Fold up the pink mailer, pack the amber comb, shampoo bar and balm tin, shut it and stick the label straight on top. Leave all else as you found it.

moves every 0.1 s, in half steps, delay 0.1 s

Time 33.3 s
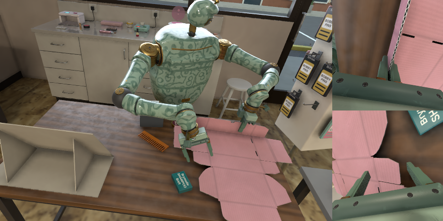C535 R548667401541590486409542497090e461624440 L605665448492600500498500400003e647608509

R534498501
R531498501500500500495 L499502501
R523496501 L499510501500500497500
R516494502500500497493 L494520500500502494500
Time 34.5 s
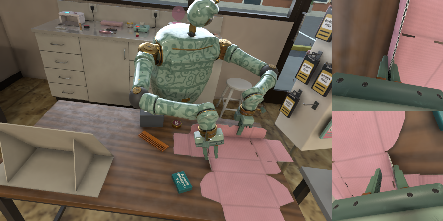C535 R559665400526596493403526501026e481618436 L604670448500600500499500400003e645610508

R499498496516500532500
R499496496515500530500
R499496499511500520500
hold
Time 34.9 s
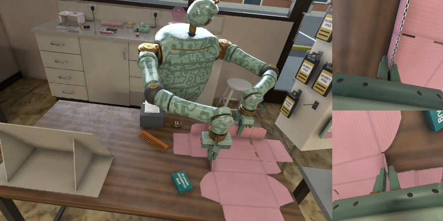C535 R559665399504600506400504504009e498612436 L604670448500600500499500400003e645610508

hold
R499500499499500499491
R500500500
hold
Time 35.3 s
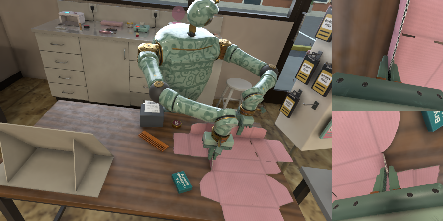C535 R560665399501600508400501503003e501611437 L604670448500600500498500400003e645610508

hold
hold
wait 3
R497496503486502502500
R497492508470502503500
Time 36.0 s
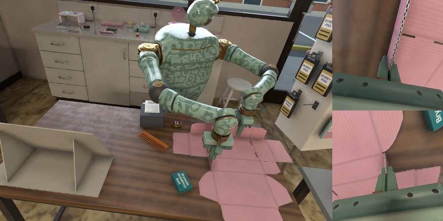C535 R560665399501600507400501503002e500611437 L604670448500600500498500400003e645610508

R497488511463500502500
R498488513463500502500
R498490513463500502500
R500490514463500502500
